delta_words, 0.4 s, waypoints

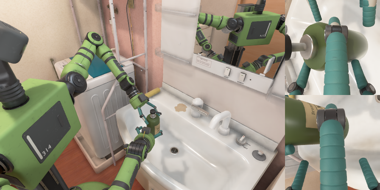R 11 653 564, 23 55 80, 75 42 -51, 102. L 18 615 628, 53 62 -59, -85 39 -35, 79. Camera 734, -3 59 81, 100 4 0

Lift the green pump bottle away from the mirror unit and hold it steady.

R right 12 down 6 away 38 tipaway 0 open 1 L up 1 tipaway 0 close 11
